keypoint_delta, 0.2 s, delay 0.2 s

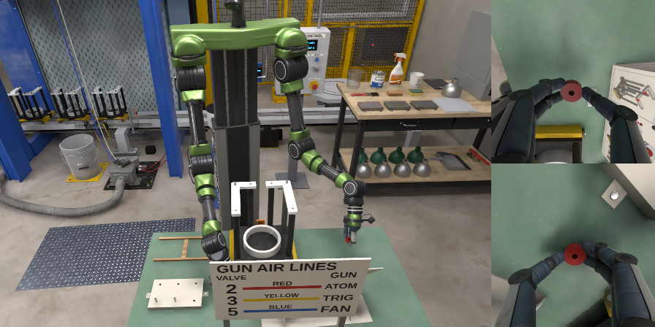R -91 1202 848, -1 100 1, -69 -1 73, 23, tips 0 -20 144, 12 20 146, -12 21 146. L 432 1094 1013, 0 100 0, -8 0 -100, 23, tips 0 20 145, 12 -20 146, -12 -21 146. Base. Camera 1221, -1 56 83, 100 2 0

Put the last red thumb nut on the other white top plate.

R500475500490500511511500490t500513495i500487496m500489497 L500500500501500515499500485t500487496i500512496m500512496 B500500500
